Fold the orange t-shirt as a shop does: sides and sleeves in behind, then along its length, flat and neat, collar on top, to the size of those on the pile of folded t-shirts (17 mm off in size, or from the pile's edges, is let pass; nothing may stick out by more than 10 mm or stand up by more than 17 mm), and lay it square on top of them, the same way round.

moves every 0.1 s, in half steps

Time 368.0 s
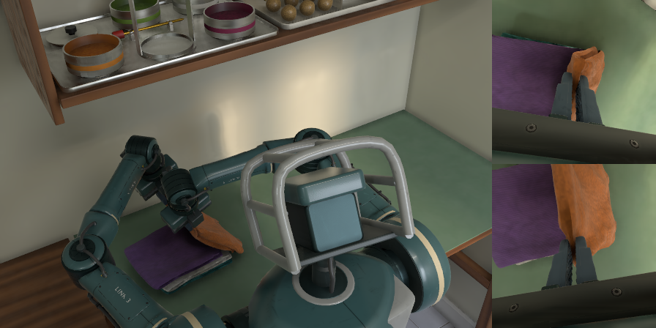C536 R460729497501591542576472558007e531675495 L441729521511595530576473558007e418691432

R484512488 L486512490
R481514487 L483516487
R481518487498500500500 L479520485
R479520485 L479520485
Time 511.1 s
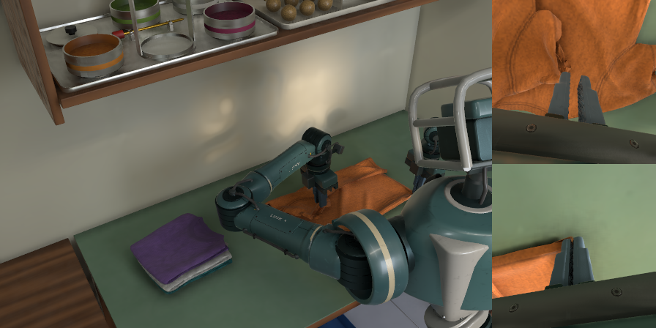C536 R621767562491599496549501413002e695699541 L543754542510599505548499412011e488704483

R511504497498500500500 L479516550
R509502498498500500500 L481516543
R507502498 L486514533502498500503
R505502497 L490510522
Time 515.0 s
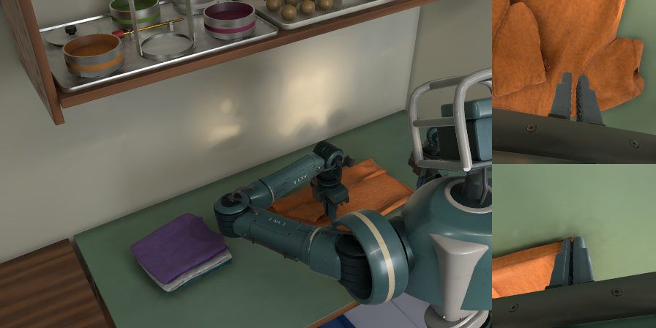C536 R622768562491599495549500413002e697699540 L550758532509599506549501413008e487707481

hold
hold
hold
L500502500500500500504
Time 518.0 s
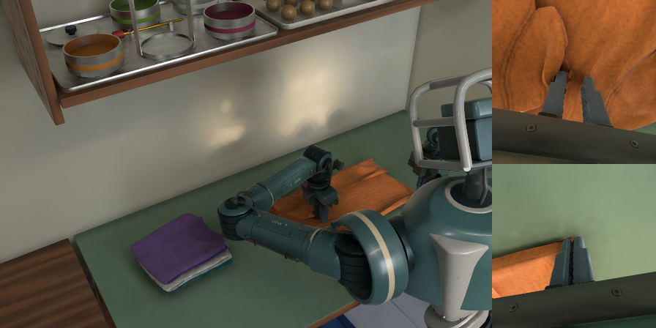C536 R622768562491599495549500413002e697699540 L545767540509599505549500413020e489711483

L497496505
L496502507
L497508505
L498512501
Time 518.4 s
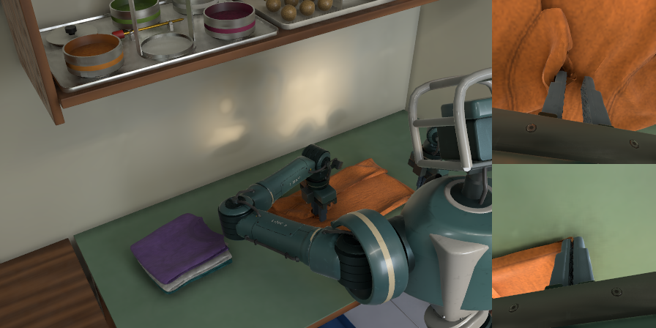C536 R622768562491599495549500413002e697699540 L544767541509599505549500413020e489711483

L500510500
L500508500500500500496
L500504502
L499500504500500500492
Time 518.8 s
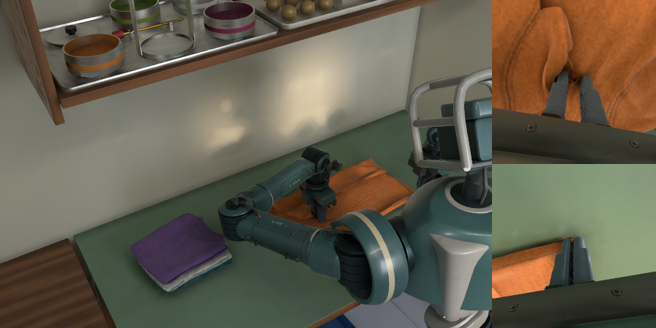C536 R622768562491599495549500413002e697699540 L544769542509599505549500413012e489712483

L499500504
L499500504500500500497
L497500505
L497500505500500500497
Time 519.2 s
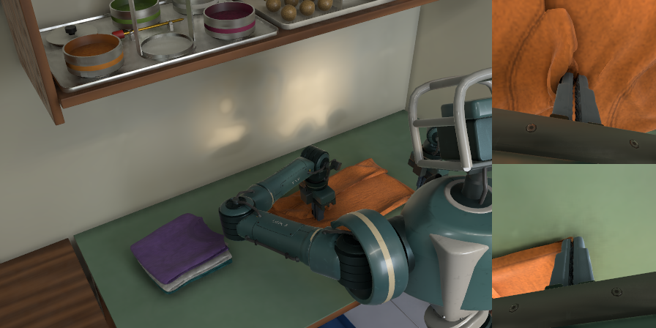C536 R622768562491599495549500413002e697699540 L543769543509599505549500413002e489712483

hold
L499500504500500500505
hold
L500500502500500500495
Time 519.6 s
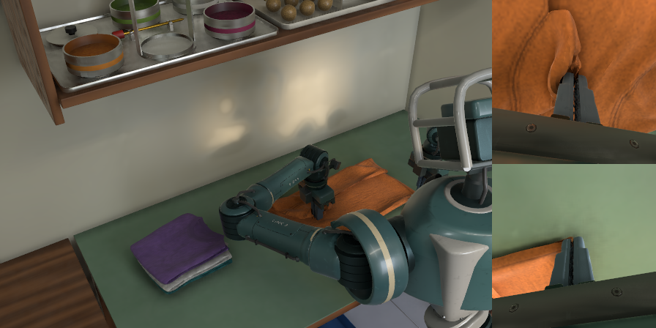C536 R622768562491599495549500413002e697699540 L543769543509599505549500413004e490712483

hold
hold
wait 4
L500498500
L500492500
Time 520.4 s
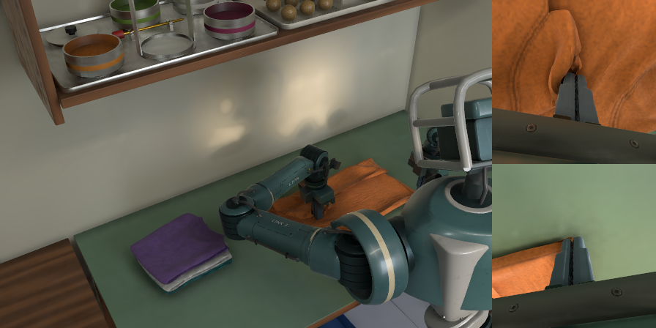C536 R622768562491599495549500413002e697699540 L543768543509599505549500413002e490712483

L500482500
L498474501
L497464503
L497458505502500500500
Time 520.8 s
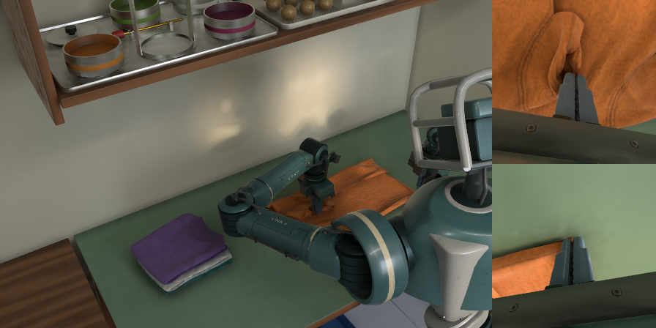C536 R622768562491599495549500413002e697699540 L542762544509599505549500413002e489709484

L493450513
L487446517502500499500
L484448525
L480452530502500500500
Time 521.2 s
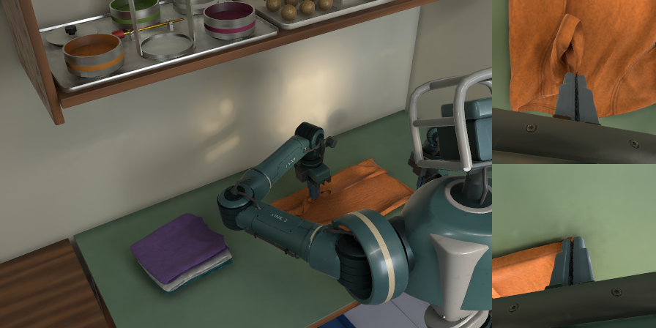C536 R622768562491599495549500413002e697699540 L539751548510599507549501413002e489704484

L479456536502500500500
L477458542504500501500
L474464545
L473470549504500499500
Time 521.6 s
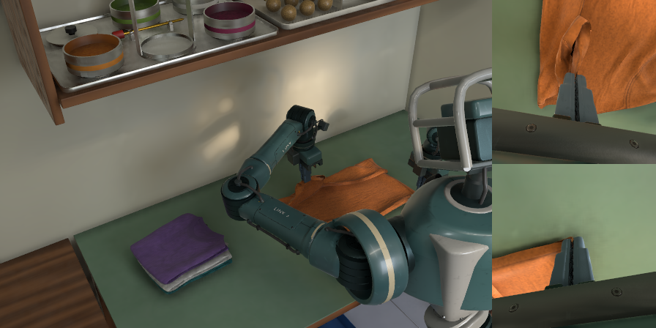C536 R622768562491599495549500413002e697699540 L534743557509599509549503413002e491700487

L473476549
L473480549
L478484546502500500500
L479490542504502501500
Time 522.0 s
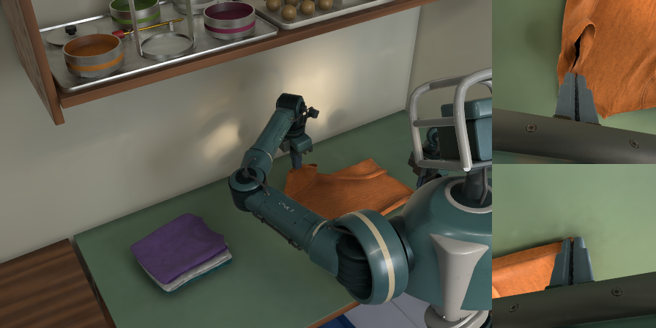C536 R622768562491599495549500413002e697699540 L529739567510599510549504413002e496697492

L481494536
L485496527502500500500
L491496520
L495498513
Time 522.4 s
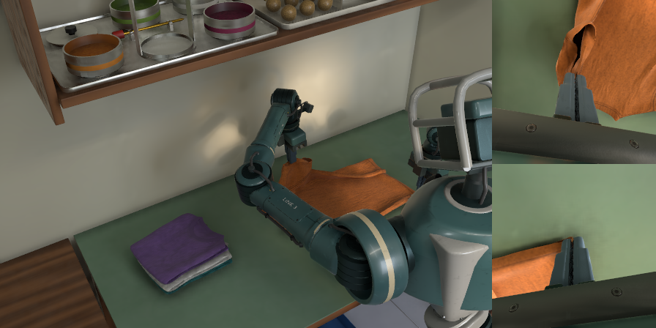C536 R622768562491599495549500413002e697699540 L526738572510599511549505413002e499696495

hold
hold
hold
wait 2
L501502496
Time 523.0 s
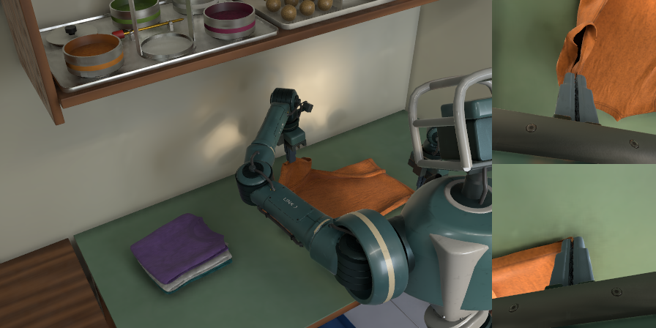C536 R622768562491599495549500413002e697699540 L525738572510599511549505413002e500696495

L504502493
L507504487499500498500
L509506480497500497500
L513510472495500497500
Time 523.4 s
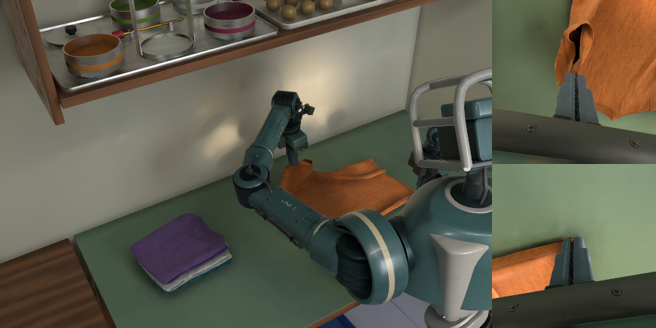C536 R622768562491599495549500413002e697699540 L527739569511599510549503413002e498697494

L516512467493500496500
L520516462491500496500
L521522458491500496500
L523526458491500496500
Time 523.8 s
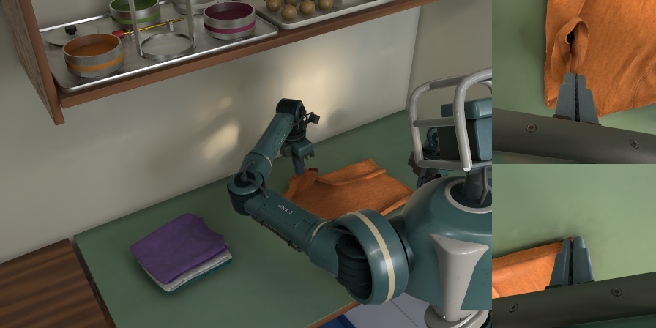C536 R622768562491599495549500413002e697699540 L532743561514599504549497413002e495699491

L522530460489500495500
L520534460489500495500
L520534462491500496500
L519536464491500494500e490516489
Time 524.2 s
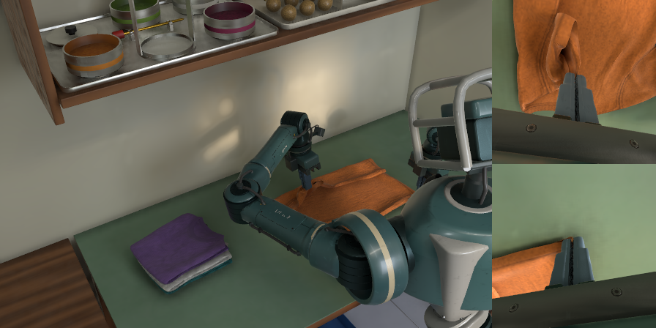C536 R622768562491599495549500413002e697699540 L536750553518598497549489413002e493703488

L519538466491500494500
L516542469491500496500
L515542471491502496500
L514538477491502496500
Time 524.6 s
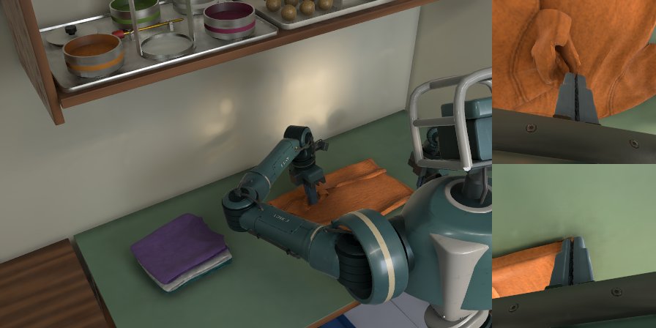C536 R622768562491599495549500413002e697699540 L540759546521597491548481414002e492708486

L511534480493500496500
L510530484493500496500
L507524487495500497500
L504516493
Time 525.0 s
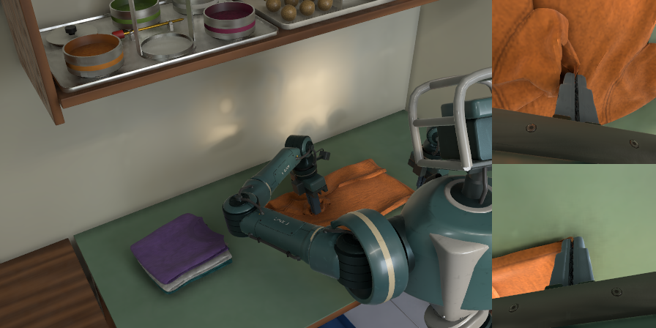C536 R622768562491599495549500413002e697699540 L542765543524596487547477415002e492711486

L501510496498500500500
hold
hold
L500500500
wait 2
L500500498
L501500494
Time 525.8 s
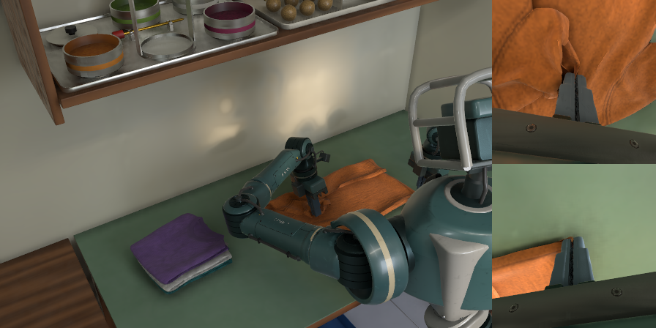C536 R622768562491599495549500413002e697699540 L542766543524596486547476415002e492712486

L502500490
L503502486
L504502484
L504502484
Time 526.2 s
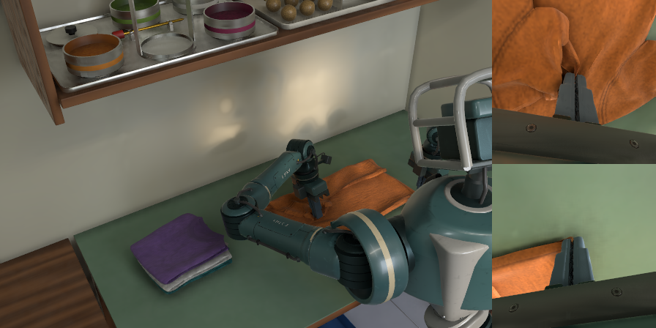C536 R622768562491599495549500413002e697699540 L543766540524596486547476415002e491712484

L504504484
L503506486
L500506490
L500504492
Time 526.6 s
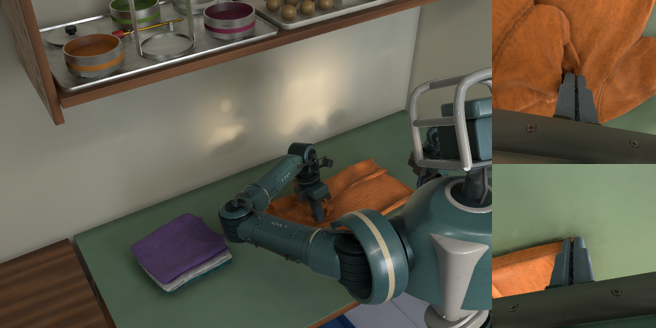C536 R622768562491599495549500413002e697699540 L543767537524596486547476415002e489713483

hold
hold
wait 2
L500496502
L499490504
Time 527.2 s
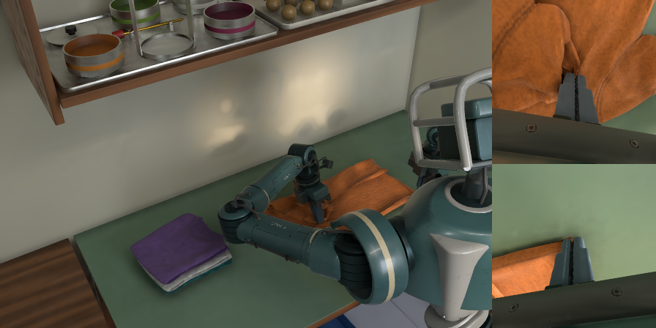C536 R622768562491599495549500413002e697699540 L543767537524596486547476415002e489713482

L498482508502500500500
L497474512504500501500
L496466516505500503500
L493458521507500504500
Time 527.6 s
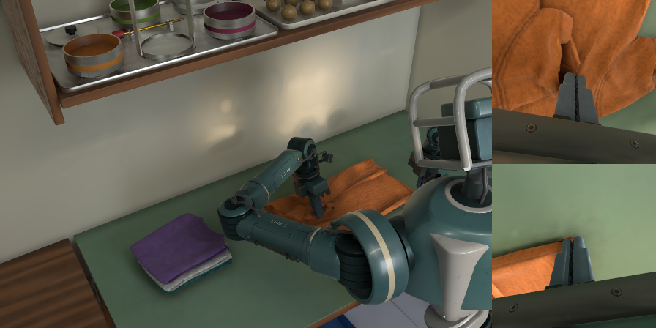C536 R622768562491599495549500413002e697699540 L543762539523597489547479415002e489710483

L489452528507500504500
L485448535509500504500
L484450541509500504500
L480454547509500506500
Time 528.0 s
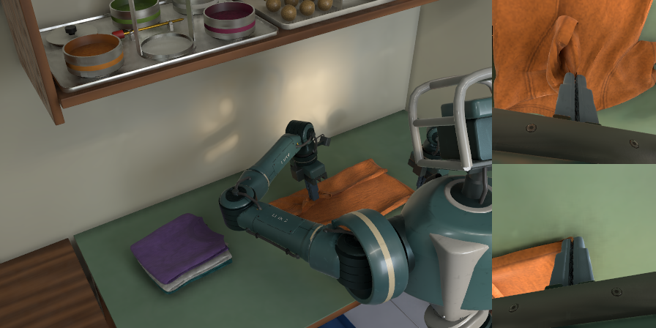C536 R622768562491599495549500413002e697699540 L539751546519598495548486413002e490705486

L478458548509500506500
L477460550509500504500
L475464551509498504500
L474466555511500505500
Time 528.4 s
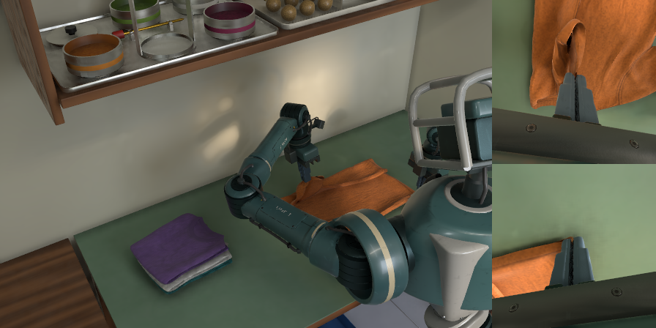C536 R622768562491599495549500413002e697699540 L534743557516599500549492413002e494700490

L473474557511500505500
L473482557509500504500
L473492551509500506500
L476494546509500506500
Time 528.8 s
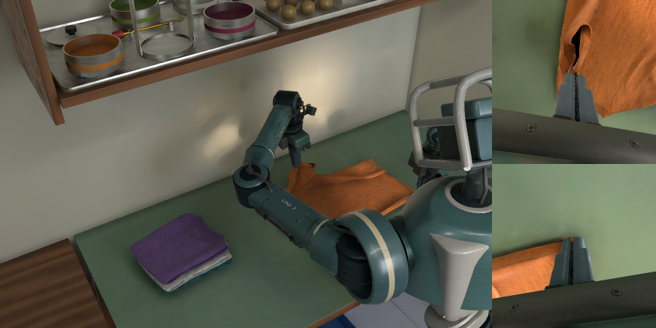C536 R622768562491599495549500413002e697699540 L528739568512599507549500413002e499696494

L482496539507500504500
L484498531506500501500
L488500522504500501500
L495500513
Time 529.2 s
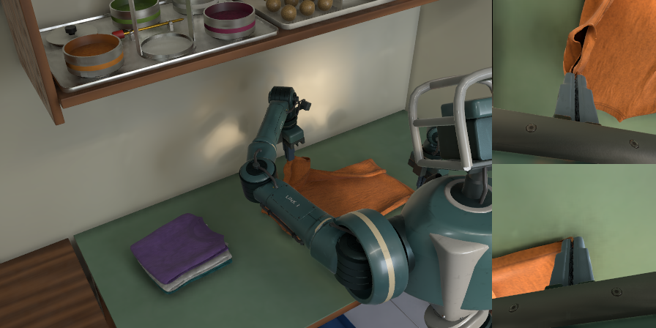C536 R622768562491599495549500413002e697699540 L524738575510599510549504413002e502695497

L499500506
hold
hold
hold
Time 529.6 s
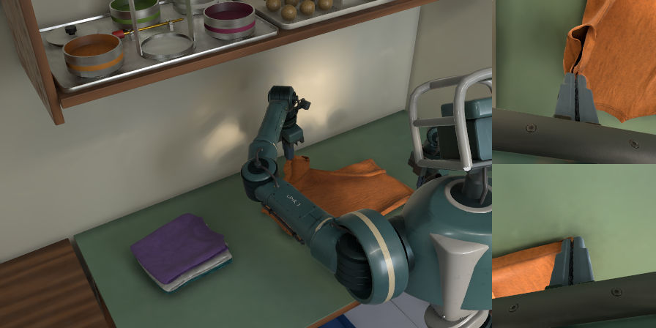C536 R622768562491599495549500413002e697699540 L524738575510599511549504413002e503695497

hold
hold
L501502496
L504502493
L507506487498500500500
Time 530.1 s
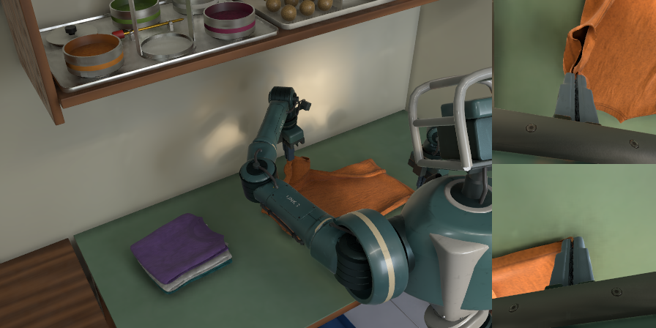C536 R622768562491599495549500413002e697699540 L525739574510599511549504413002e502695497

L511508480496500499500
L515512473495500497500
L516514467495500497500
L520518462495500497500
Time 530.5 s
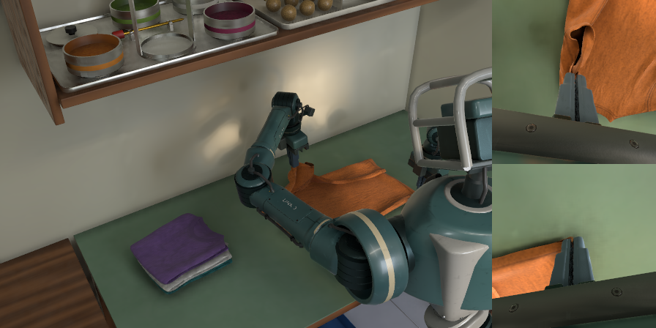C536 R622768562491599495549500413002e697699540 L528741569512599507549500413002e499697495

L523522458493500496500
L523528458491500496500
L523530458491500496500
L522532460491500496500
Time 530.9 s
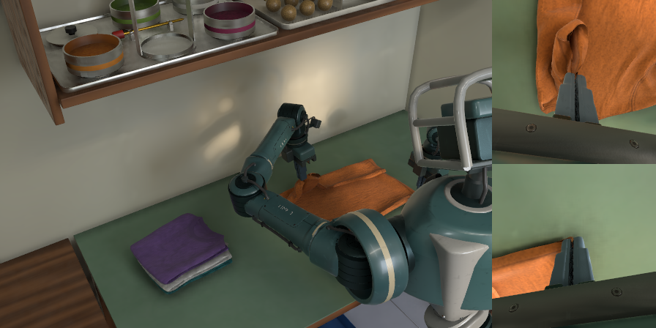C536 R622768562491599495549500413002e697699540 L533747560515599501549494413002e496701491

L522534462493500496500
L519538464493500496500
L519540464491500496500
L517540465491500496500
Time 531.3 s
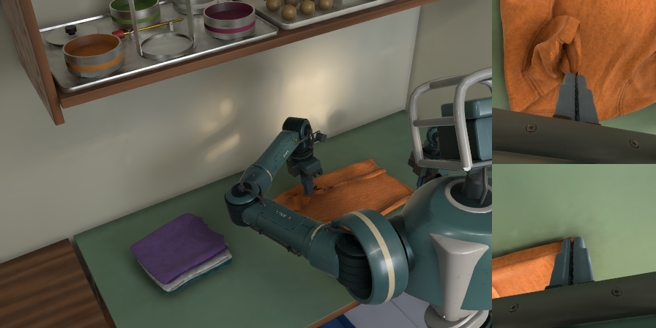C536 R622768562491599495549500413002e697699540 L538755552518598496549487414002e493706489

L516540469493500496500
L515540473493500496500
L511536480493500496500
L508530483495500497500
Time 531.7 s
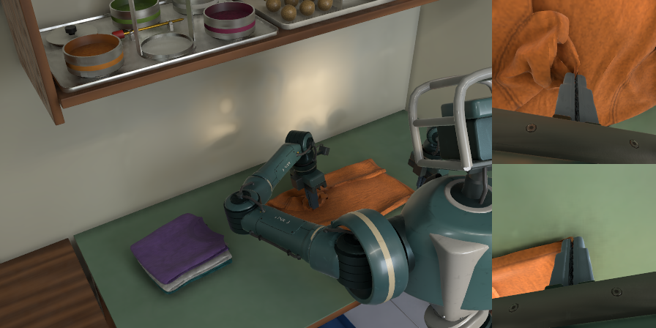C536 R622768562491599495549500413002e697699540 L541763547521597491548482414002e493710487

L505524489497500497500
L504518493
L503510497498500500500
L500504498
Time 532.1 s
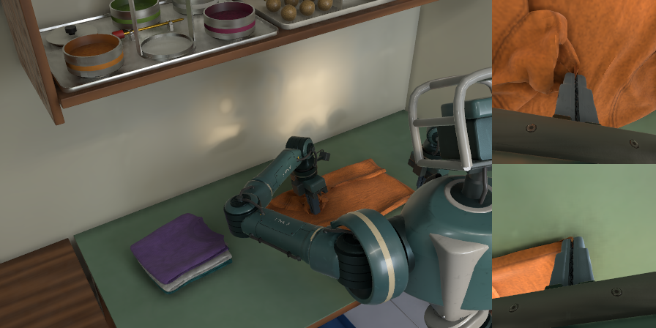C536 R622768562491599495549500413002e697699540 L542766545522597490548480415002e492712486

hold
hold
hold
L500504498505502505500
L499508496510502509510
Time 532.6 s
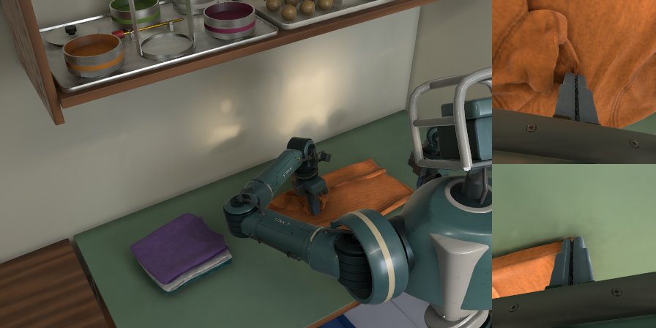C536 R622768562491599495549500413002e697699540 L542767545519598491548483414002e492712486

L500508494512500509508
L502504492513500507508
L506502493511500505500
L504500493509500504500
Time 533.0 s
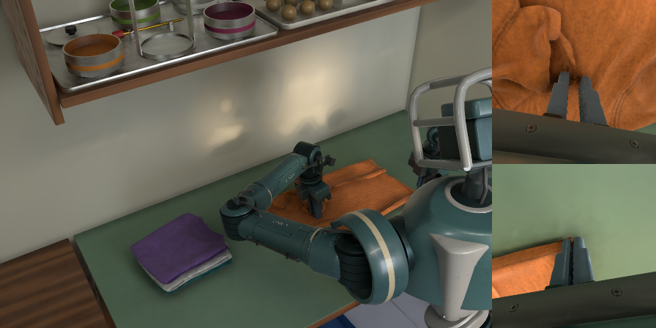C536 R622768562491599495549500413002e697699540 L542768544514599500549493413014e490712484

L502500490
L503496486
L501490486502500500500
L500482490504500501504
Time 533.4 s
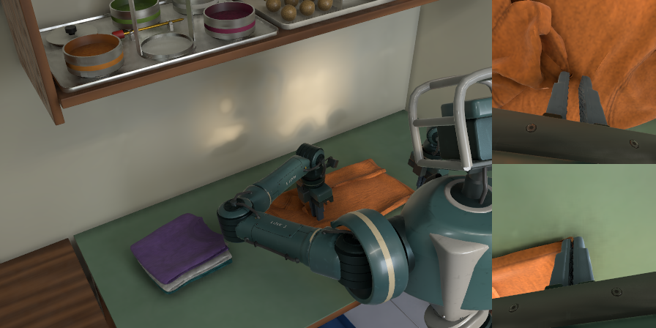C536 R622768562491599495549500413002e697699540 L542766541513599502549496413017e489712482

L499472498503500503500
L497464505503500503512
L490464516503500503500
L484468525504500501516
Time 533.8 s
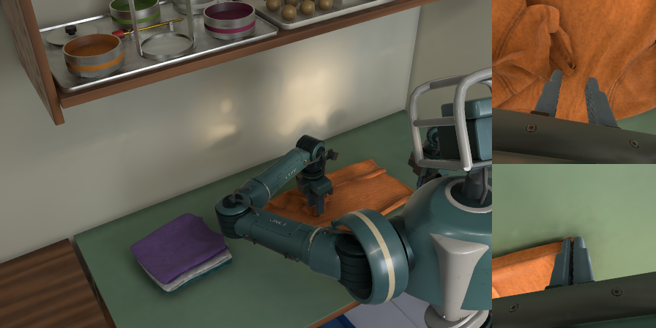C536 R622768562491599495549500413002e697699540 L541759543511599505549499413034e488709482

L484478531
L484488531502500500516
L487496528
L489500520500500500508
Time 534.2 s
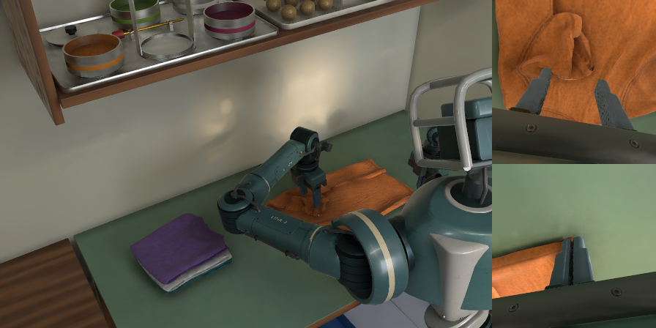C536 R622768562491599495549500413002e697699540 L538757549511599506549500413059e489707484

L495502511
hold
L500500502
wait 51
L501502502500502502500
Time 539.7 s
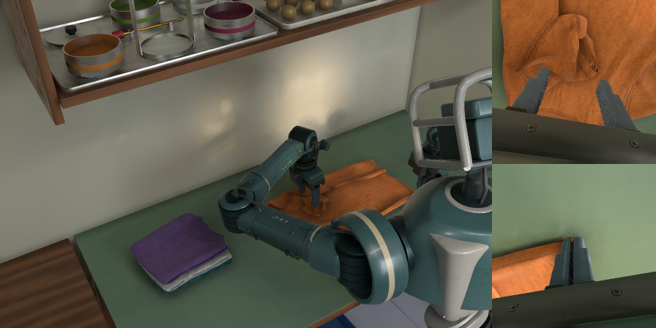C536 R622768562491599495549500413002e697699540 L537757550511599506549500413059e490707485

L503504505500504502500
L503506511500508502500
L502508515500512502500
L502510515497516503500
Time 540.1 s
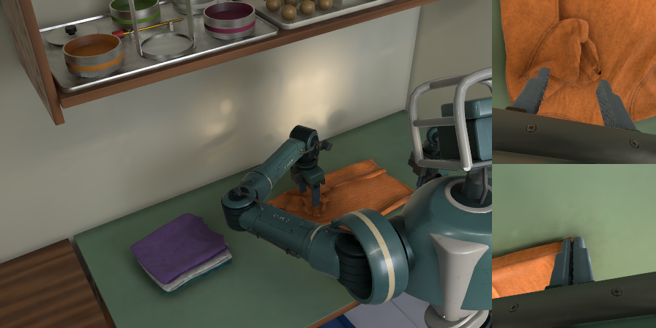C536 R622768562491599495549500413002e697699540 L537758552510599505544500410059e492707487

L502514515497520503500
L503516511499520504500
L502518507499518504500
L501520504499518504500
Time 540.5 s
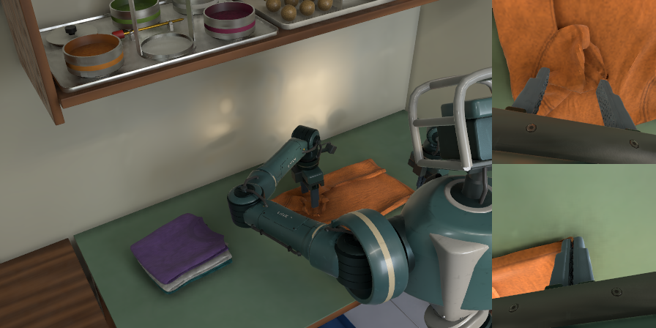C536 R622768562491599495549500413002e697699540 L538762555508600502531499405059e495708490

L501522504497518503500
L500522502499518504500
L500518500499514504500
L500514500500510502500
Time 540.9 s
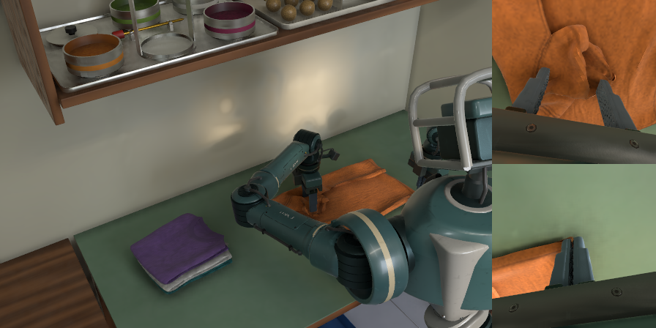C536 R622768562491599495549500413002e697699540 L538766555505600500519499402059e497709491

L500508500500506500500
L500504500
hold
hold
L502504500
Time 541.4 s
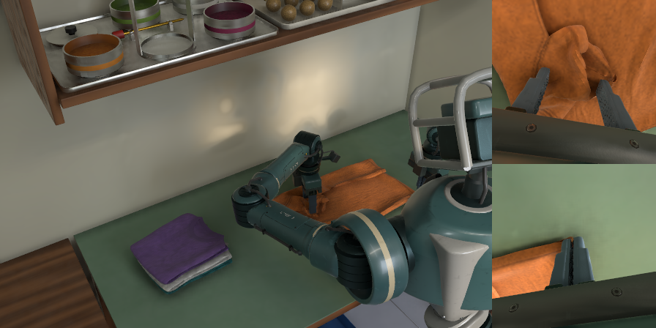C536 R622768562491599495549500413002e697699540 L538767555505600499516499401059e497709491

L502510500
L500514500
L500514500
L500512500
